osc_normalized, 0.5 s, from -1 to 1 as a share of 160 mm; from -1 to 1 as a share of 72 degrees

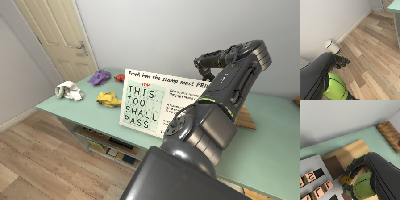R 14 -815 58, 0 0 -100, -84 -55 0, 16, tips 16 31 124, 24 63 125, 6 62 125, -10 43 56, -22 42 51. L 524 267 225, 0 0 -100, -100 0 0, 96, tips 15 12 123, 21 -106 124, 4 -106 125, -13 -107 122, -28 -104 102. Base. Head -60 40. Camera 62 -76 465, 38 -66 -65, -87 -50 0

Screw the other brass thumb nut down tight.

[0.002, -0.005, 0.014, -0.002, 0.007, 0.140, 0.49, -0.011, -0.106, 0.021, 0.008, 0.071, 0.013, 0.000, 0.055, 0.011, 0.000, 0.000, 0.000, 0.000, 0.000, 0.000, 0.000, 0.000, 0.000, 0.000, 0.000, 0.000, -1.00, 0.000, 0.000, 0.000, 0.000, 0.000, 0.000, 0.000, 0.000, 0.000, 0.000, 0.000, 0.000, 0.000, 0.000, 0.000, 0.000, 0.000, 0.000, 0.000, 0.000]
